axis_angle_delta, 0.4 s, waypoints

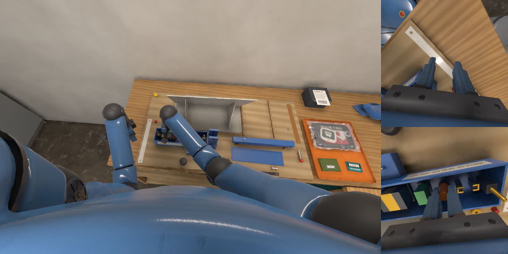R 450 131 866, -1 0 -100, 0 100 0, 16. L 407 335 917, 0 0 -100, 77 63 0, 36. Base. Camera 94 6 1671, 46 4 -89, 9 -100 0

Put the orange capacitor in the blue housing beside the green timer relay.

right position: 0.0 0.0 -0.8; rotation: 0.13 -0.99 0.03 0.6; gripper: 0.0
left position: 0.0 0.0 0.1
base: 0.0 0.0 0.0
